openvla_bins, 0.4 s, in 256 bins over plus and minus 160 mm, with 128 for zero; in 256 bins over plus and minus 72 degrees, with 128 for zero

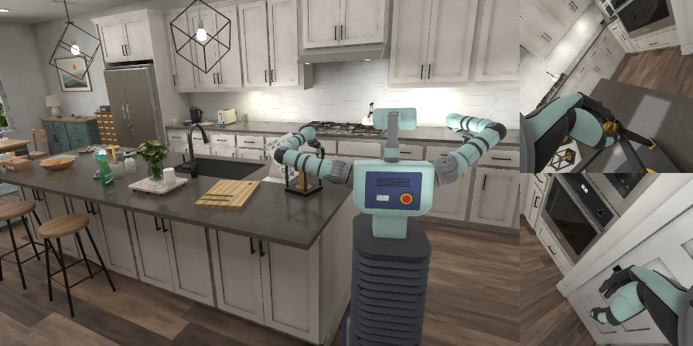R 1155 -116 1843, 6 95 32, 95 4 -30, 26, tips 13 19 105, 20 59 106, 6 58 105. L 369 -84 2059, 5 95 30, -72 25 -65, 16, tips 13 -25 104, 20 -53 105, 5 -54 105. Base. Camera 786, -6 -95 -31

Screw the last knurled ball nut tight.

128 128 128 128 128 128 84 128 128 128 128 128 128 128 128 128 129 128 128 128 120 125 0 129 113 122 127 136 125 127 135 124 128 128 128
